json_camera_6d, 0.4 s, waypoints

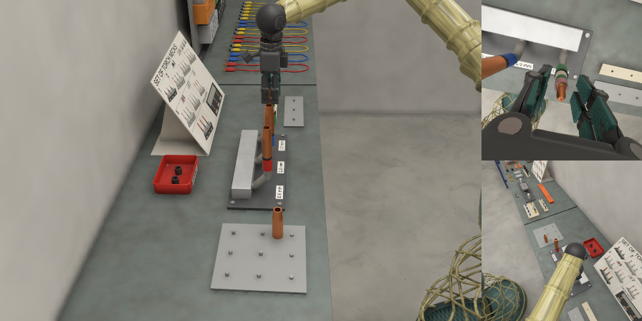R 92 -202 1460, 4 82 57, 17 -57 80, 42. Base. Camera 879, -5 -82 -58
{"arm": {"position": [0.092, -0.202, 1.460], "rotation": [-0.984, -0.070, 0.162, 0.172, -0.570, 0.803], "gripper": 0.042}, "base": [0.000, 0.000, 0.000]}

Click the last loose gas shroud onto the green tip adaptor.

{"arm": {"position": [0.089, -0.257, 1.405], "rotation": [-0.979, -0.082, 0.185, 0.198, -0.576, 0.793], "gripper": 0.042}, "base": [0.000, 0.000, 0.000]}
